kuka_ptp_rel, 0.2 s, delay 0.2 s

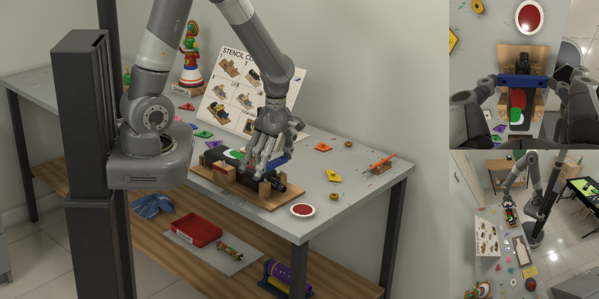R joints -31 13 -9 134 -8 39 144, 398 141 123, -1 -1 -100, -69 -73 2, 97, tips 0 -64 175, 30 103 173, 0 56 178, -30 103 173. Torso joints 754. Base. Camera 345 -1449 950, -5 89 -45, 100 5 -1

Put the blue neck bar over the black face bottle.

PTP_REL {A1 0.28, A2 1.92, A3 0.27, A4 -0.04, A5 1.12, A6 -2.15, A7 -0.10}
GRIP(81.5)
